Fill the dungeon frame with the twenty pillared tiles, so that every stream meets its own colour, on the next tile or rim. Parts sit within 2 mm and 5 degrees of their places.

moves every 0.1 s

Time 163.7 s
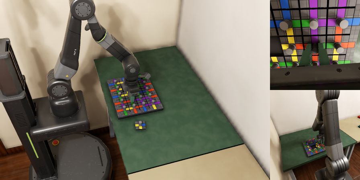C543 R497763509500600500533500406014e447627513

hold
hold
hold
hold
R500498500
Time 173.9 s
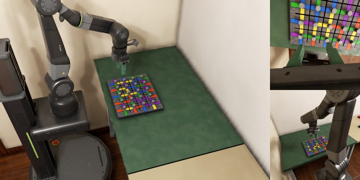C543 R483731532500600500548500412050e412619507

hold
hold
hold
hold
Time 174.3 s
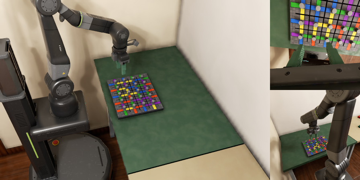C543 R483731532500600500548500412050e412619507

hold
hold
hold
hold
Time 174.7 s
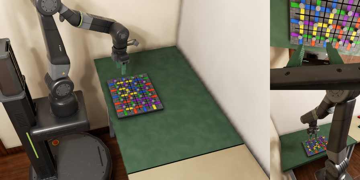C543 R483731532500600500548500412050e412619507

done
